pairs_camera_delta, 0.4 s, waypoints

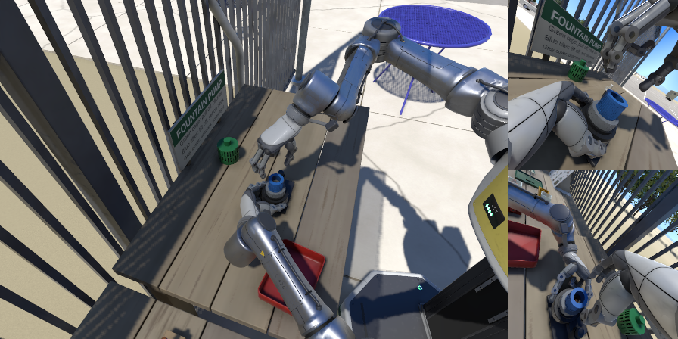R 58 -6 794, 0 67 74, -91 31 -28, 64, tips 12 11 134, 25 92 135, 7 92 135, -11 43 72. L 59 78 871, 72 -15 68, 62 58 -53, 70, tips 12 -8 134, 25 -96 138, 7 -93 135, -11 -47 61. Camera 729, -1 -67 -74

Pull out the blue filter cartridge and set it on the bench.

R: position x=+4 y=+13 z=+6 rotation rx=-0.1 ry=+0.4 rz=-0.4 grip=+1 thumb thumb_x=+0 thumb_y=-1 thumb_z=+0 index index_x=+0 index_y=+0 index_z=+0 middle middle_x=+0 middle_y=+0 middle_z=+0 ring ring_x=+0 ring_y=+0 ring_z=+0 | L: position x=-1 y=+3 z=+5 rotation rx=-0.1 ry=+0.3 rz=-0.2 grip=-15 thumb thumb_x=+3 thumb_y=-39 thumb_z=-7 index index_x=+0 index_y=+6 index_z=+1 middle middle_x=-1 middle_y=+20 middle_z=-3 ring ring_x=+0 ring_y=+0 ring_z=+0
